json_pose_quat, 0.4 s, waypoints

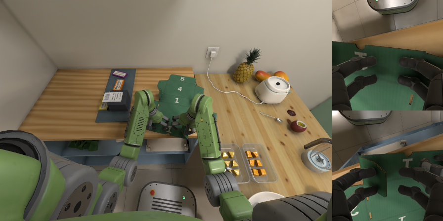R 448 -25 45, 3 25 -97, 9 96 25, 37, tips 18 -27 130, 18 26 131, -18 26 131, -18 -27 130. L 461 97 7, -2 -26 -97, 9 96 -26, 36, tips 18 25 130, 18 -26 131, -18 -26 131, -18 26 130. Base. Head 8 56. Camera 100 9 722, 56 8 -83, 14 -99 0
{"right": {"position": [0.448, -0.025, 0.045], "rotation": [0.008, 0.049, 0.991, 0.127], "gripper": 0.037, "thumb": [0.018, -0.027, 0.130], "index": [0.018, 0.026, 0.131], "middle": [-0.018, 0.026, 0.131], "ring": [-0.018, -0.027, 0.130]}, "left": {"position": [0.461, 0.097, 0.007], "rotation": [0.006, -0.045, -0.990, 0.131], "gripper": 0.036, "thumb": [0.018, 0.025, 0.130], "index": [0.018, -0.026, 0.131], "middle": [-0.018, -0.026, 0.131], "ring": [-0.018, 0.026, 0.130]}, "base": [0.000, 0.000, 0.000], "head": [0.139, 0.974]}

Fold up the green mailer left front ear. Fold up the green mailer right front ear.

{"right": {"position": [0.449, -0.023, 0.015], "rotation": [0.006, 0.050, 0.989, 0.138], "thumb": [0.018, -0.026, 0.131], "index": [0.018, 0.027, 0.131], "middle": [-0.018, 0.027, 0.131], "ring": [-0.018, -0.026, 0.131]}, "left": {"position": [0.461, 0.097, 0.002], "rotation": [0.006, -0.049, -0.989, 0.141], "gripper": 0.041, "thumb": [0.018, 0.030, 0.133], "ring": [-0.018, 0.028, 0.131]}}
